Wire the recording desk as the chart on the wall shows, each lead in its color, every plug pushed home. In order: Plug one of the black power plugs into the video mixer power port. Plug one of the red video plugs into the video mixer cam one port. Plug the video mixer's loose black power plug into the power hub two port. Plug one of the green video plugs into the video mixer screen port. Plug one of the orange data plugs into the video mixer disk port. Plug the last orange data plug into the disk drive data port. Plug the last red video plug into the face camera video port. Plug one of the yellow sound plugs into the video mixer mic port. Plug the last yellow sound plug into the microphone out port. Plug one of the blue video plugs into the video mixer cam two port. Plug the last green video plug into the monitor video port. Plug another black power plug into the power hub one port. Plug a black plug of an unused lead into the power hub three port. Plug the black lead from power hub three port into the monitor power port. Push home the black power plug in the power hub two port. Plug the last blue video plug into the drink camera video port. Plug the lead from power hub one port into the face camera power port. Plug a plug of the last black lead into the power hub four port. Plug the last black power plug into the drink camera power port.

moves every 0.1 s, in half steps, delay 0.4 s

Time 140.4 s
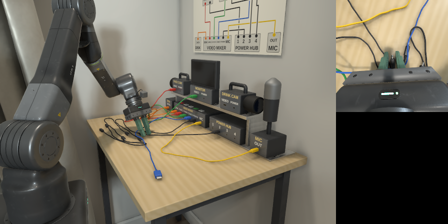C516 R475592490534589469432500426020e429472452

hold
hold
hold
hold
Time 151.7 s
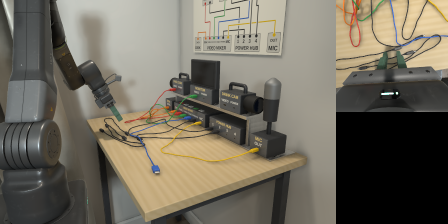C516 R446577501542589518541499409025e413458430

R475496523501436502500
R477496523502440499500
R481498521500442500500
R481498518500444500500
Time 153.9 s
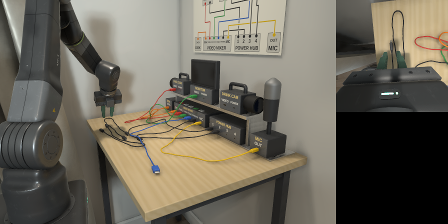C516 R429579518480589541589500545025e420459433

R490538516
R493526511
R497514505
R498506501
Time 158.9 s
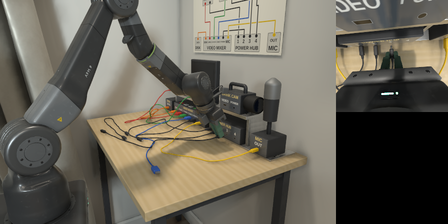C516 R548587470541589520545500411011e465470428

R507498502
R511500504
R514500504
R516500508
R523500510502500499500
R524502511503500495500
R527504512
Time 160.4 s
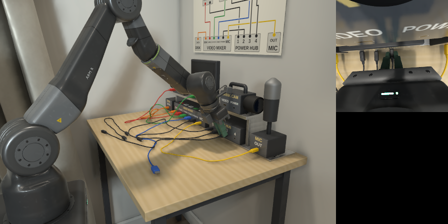C516 R552587472540589521546500411011e468473430

hold
hold
R500498497500500500511
hold
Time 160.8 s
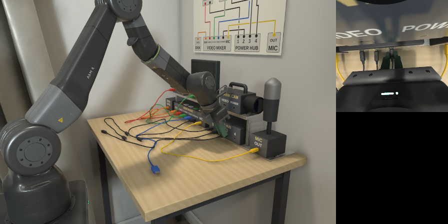C516 R552587472540589521546500411011e468472429

hold
hold
hold
hold
hold
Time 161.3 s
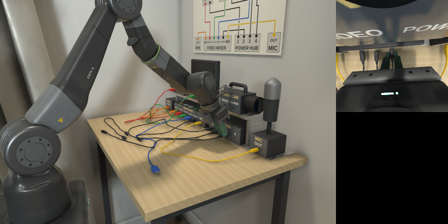C516 R552587472540589521546500411011e468472429

hold
R499498498
hold
R496496498
R488482494
R476466489502498499504
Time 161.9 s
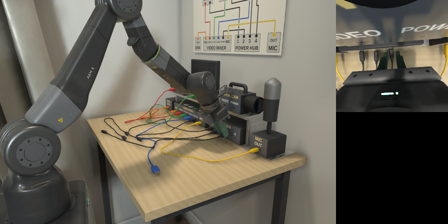C516 R552587472540589520546500411022e468472429

R459458489502492499500
R441462496500484500500
R417476512498468501500
R396490524500454500500
R381496530500444500500
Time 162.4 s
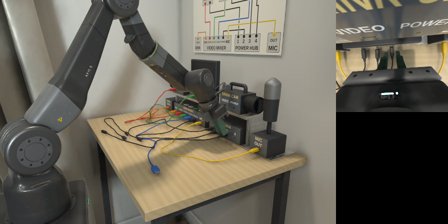C516 R550583471540589521546500411022e465469427

R372496532500440500500
R366496534501438502500
R366496534500436503500
R366494534498436501500
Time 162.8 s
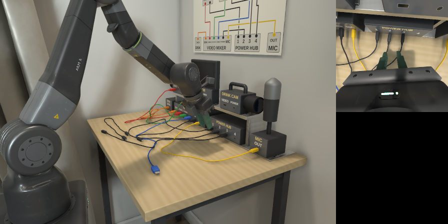C516 R532578473535589529565500424026e454462422

R366496534501436502500
R365496536501436502500
R366496534501436502500
R366494534501434502500
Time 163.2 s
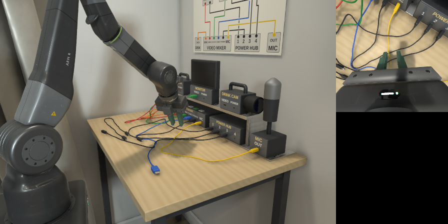C516 R504577480518589542592500461026e442457418

R366496534500436503500
R369496535498438501500
R375496532500440500500
R391496527501448502500
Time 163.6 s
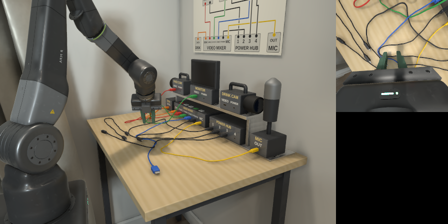C516 R475577487498589545600499507026e434454416

R413498523500458503500
R441504516500470503500
R463512509501482502500
R482512504501490502500
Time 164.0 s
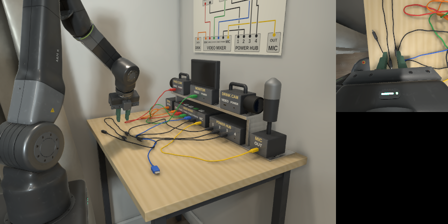C516 R447576495478589539586499551026e427454418

R493510501
hold
hold
hold
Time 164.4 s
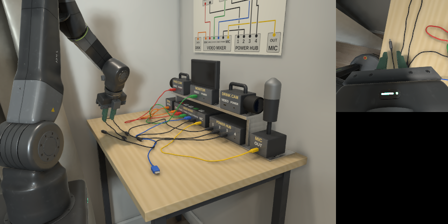C516 R433577498469589532572500570026e424455423

hold
hold
R495516504
R489534511
R482548516500498500500
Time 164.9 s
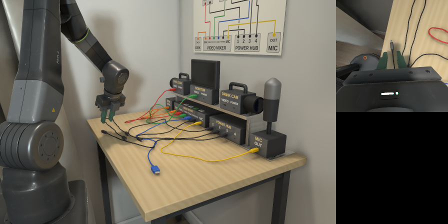C516 R432579499468589532570500571026e425456424

R481550518
R484540512
R491526507
R495514504
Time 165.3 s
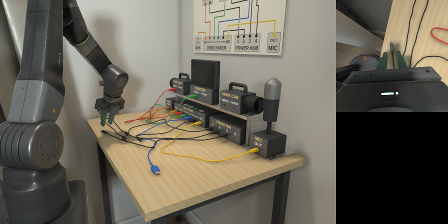C516 R431584501467589532570500571026e425457428

R497508502
hold
hold
R500498497500500500474
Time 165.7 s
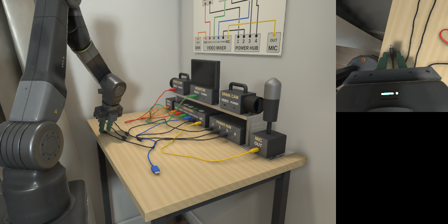C516 R428592503467589531570500572026e425461436

hold
hold
hold
hold
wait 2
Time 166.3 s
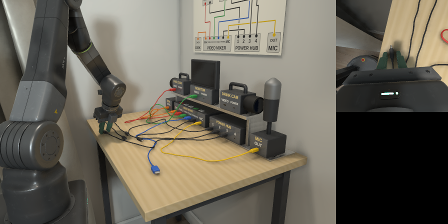C516 R427592504467589531570500572026e425462438

hold
R499478498
R502454499
R506434498500502500500
R512424498500506500500
R533432497500520500500
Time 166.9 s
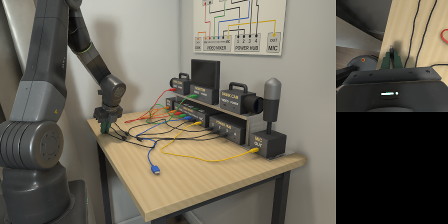C516 R427592504467589531570500572011e425462438

R557446495500534500500
R582454494500550500500
R601452492502562499500
R611452492502566499500
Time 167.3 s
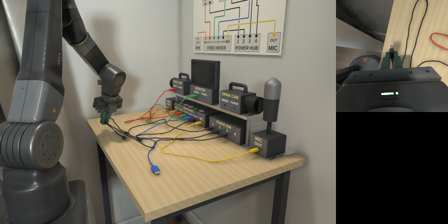C516 R429580504468589532571500570011e423457428

R613452492500568500500
R613458492499568498500
R613464492499568498500
R613474492502568499500
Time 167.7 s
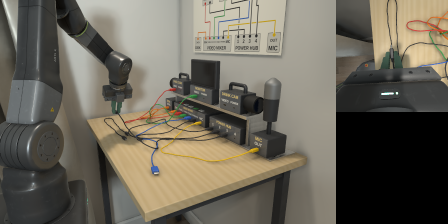C516 R445568503481589541591500541011e424453417

R613482492502570499500
R613490492499570498500
R612496493499568498500
R612500493500568497500
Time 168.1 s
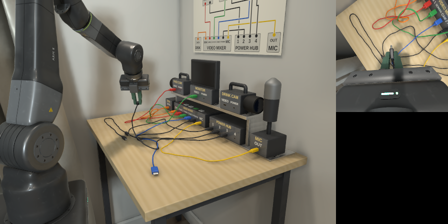C516 R470559501503589545600501491011e426452412

R609500493500566497500
R602502496499556498500
R590502500500546500500
R576504512502530499500
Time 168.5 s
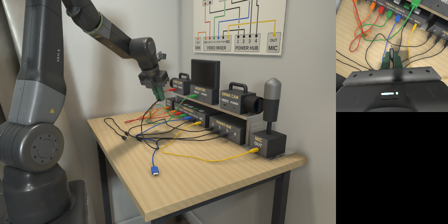C516 R495557500525589537582501443011e431454417

R563504519500514497500
R552504520
R541504516
R523502510
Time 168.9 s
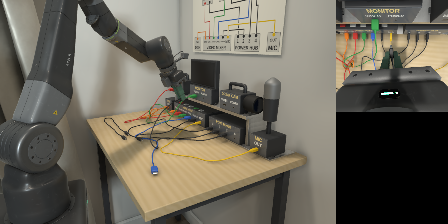C516 R517557500538589523551500414011e440459426

R512500506
hold
hold
hold
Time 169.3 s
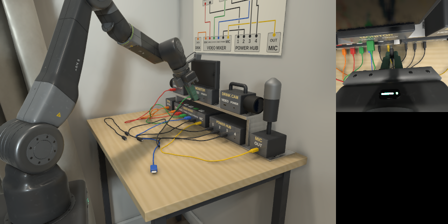C516 R529558504540589521546500411011e447465433

hold
hold
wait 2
R498496497
hold
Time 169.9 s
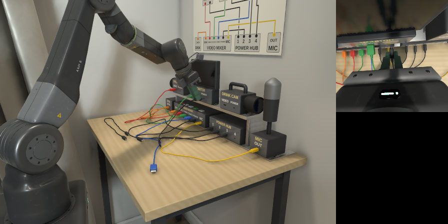C516 R530559505541589521546500411011e448466434

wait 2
R503498500500500503500
R507498502
R510498503
R512498503
R517498505
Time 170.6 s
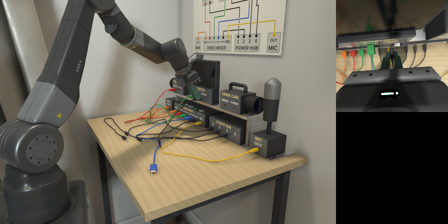C516 R530558505541589521546500411011e448465434

R520500509
R524502511502500496500
R527504512504500492500
R520504509
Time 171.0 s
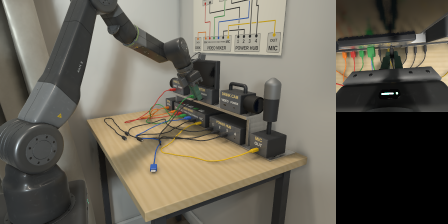C516 R532558506539590520546500411011e450467435

R517504509
R508500504502500499500
R499498498500500500500
hold
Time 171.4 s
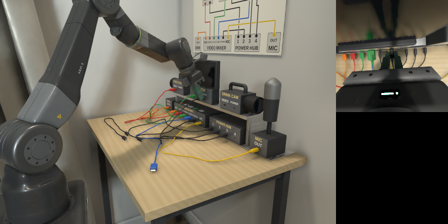C516 R534558507540590520545500411011e451468437

R500498497
R500498497
hold
R500498497500500500511
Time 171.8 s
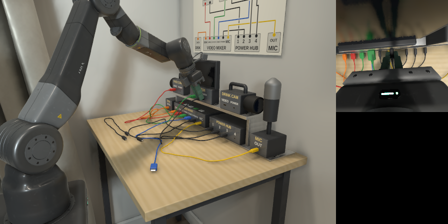C516 R534558507539590520545500411011e451468436

hold
hold
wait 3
R495496497
R485486491
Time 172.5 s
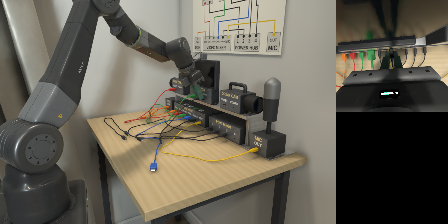C516 R534558507539590520546500411011e451468436

R472474484
R464468470
R464470457
R481486441
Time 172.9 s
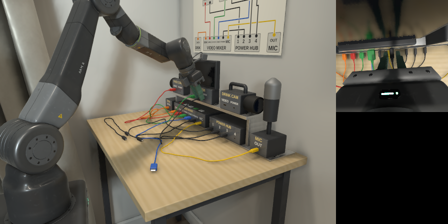C516 R533558507539590520545500411022e451468436

R500508429500500500508
R514536428502500499500
R520558435502500496500
R525574445503500495500
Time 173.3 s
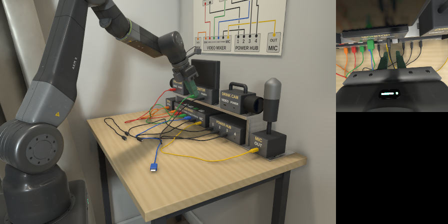C516 R526552500540590520546500411022e445462430

R524582453503502495500
R523580459502502493500
R524570469502500493500
R534552486
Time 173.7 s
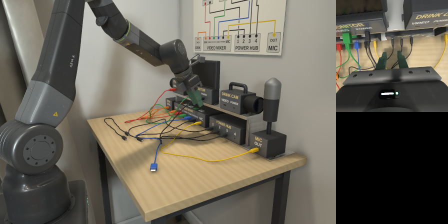C516 R530562485541589521546500411030e446460424

R544538504502500499500
R541528513
R532522515
R523522510
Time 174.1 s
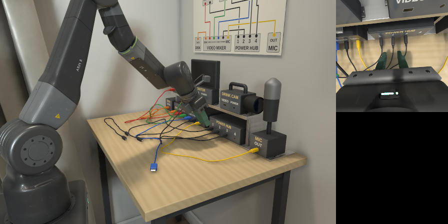C516 R536579478545587522545500411030e454464427

R517522505
R510514503
hold
hold
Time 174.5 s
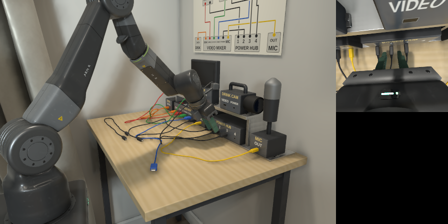C516 R544585481545586523545500411030e461470432

R497498500500500500470
hold
R499498498
hold
hold
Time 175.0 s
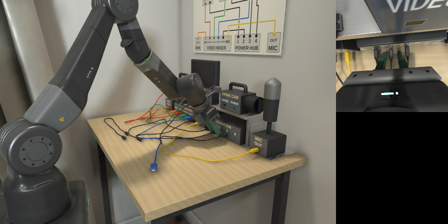C516 R546588481545586523545500411030e464473434

hold
hold
hold
R507498499498500504500
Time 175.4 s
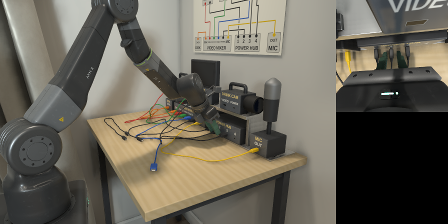C516 R546588482545586523545500411015e464473434

R512498503496500508500
R519500508498500504500
R520502509500500497500
hold
hold
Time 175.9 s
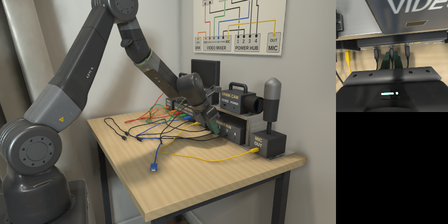C516 R546588482543587522545500411011e464473434

R508500504502500499500
R499498498501500502500
R498498497
R498498497500500500500
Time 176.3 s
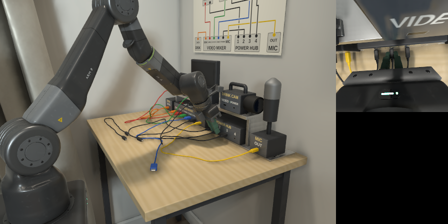C516 R547588482541589521545500411011e465474435

hold
hold
R498498497
R496498495
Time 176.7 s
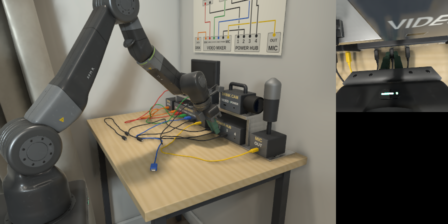C516 R547587482540589521545500411011e465473434

R493498495
hold
hold
R493496495498500501511
hold
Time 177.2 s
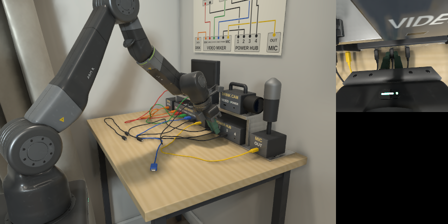C516 R547588482541589521546500411011e465473434

hold
hold
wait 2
R495492497
R484474490
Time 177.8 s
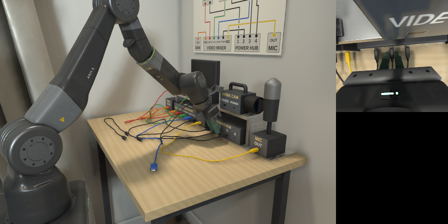C516 R546587482541589521545500411022e465473434

R471460482500506500513
R462458474500514500500
R456468466500528500500
R451482457500544500500
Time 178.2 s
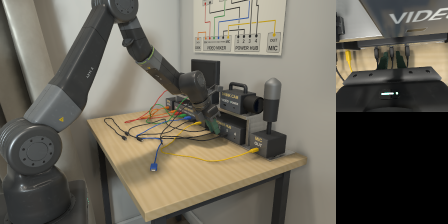C516 R546587481541589521546500411022e464472433

R446492451500556500500
R441496448500564500500
R438496444500568500500
R437496443500570500500
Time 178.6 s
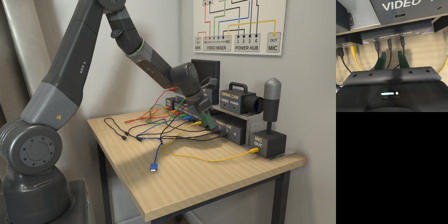C516 R538579476543589516535500406035e456466428

R437494443500570500500
R437496443500568500500
R438496444501568502500
R437496443501570502500
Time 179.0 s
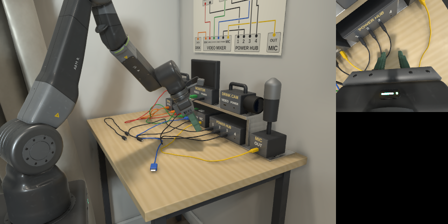C516 R526578465545589495490500401035e449462426

R437496443500570500500
R437496443498568501500
R438496444500568503500
R439496446501568502500
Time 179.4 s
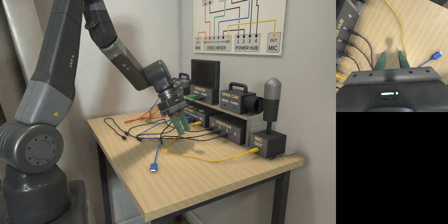C516 R512577453537589474442500419035e443460425

R445496449501562502500
R454498458501552502500
R465502469498538501500
R475508479498526501500
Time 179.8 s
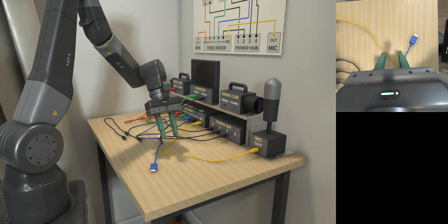C516 R499576441520589459409500458035e441458422

R486512488501514502500
R495512494501506502500
R499508498500502500500
hold
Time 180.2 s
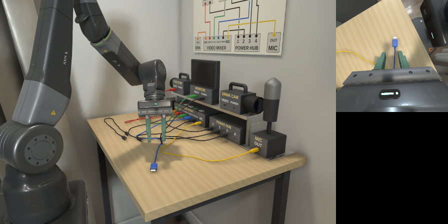C516 R489576431503589455400501495035e439456418

hold
R499500498
hold
hold
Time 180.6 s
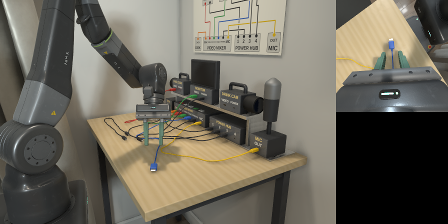C516 R487578430499589455400500503035e441457419

hold
hold
hold
R500500500
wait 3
R500516487
R500536477
R499548470
R501548469
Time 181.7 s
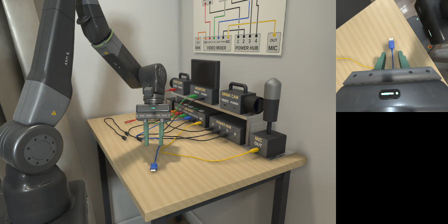C516 R487579430499589455400500502035e441457419

R499540473
R498528481
R500516490
R501508494
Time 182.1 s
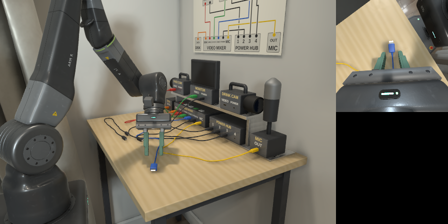C516 R487587425499589454400500503035e444459422

hold
hold
R499498498500500500465
hold
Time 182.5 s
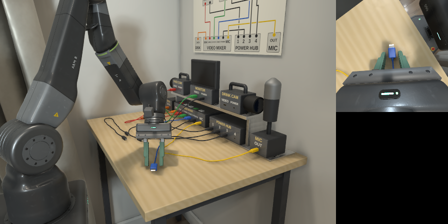C516 R488592422499589455400500502035e448461425

hold
hold
hold
hold
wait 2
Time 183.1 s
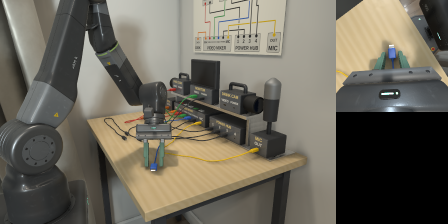C516 R487592422499589455400500502034e448461425

R499480498
R500458500
R501436502500498500500
R505426503500492500500
R514432512500480500500
